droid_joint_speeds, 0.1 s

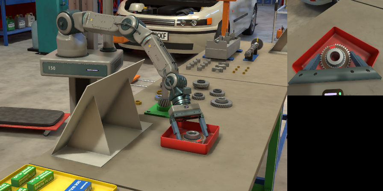R joints -64 84 -30 46 10 14 33, 606 625 823, 61 35 -71, 49 -87 -1, 98. Torso joints 592. Base. Camera 2010 658 1420, -94 -14 -30, -15 99 1

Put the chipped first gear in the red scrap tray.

[0.00, 0.00, 0.00, 0.00, 0.00, 0.00, 0.00, 0.23, 0.000, 0.000, 0.000, 0.00]
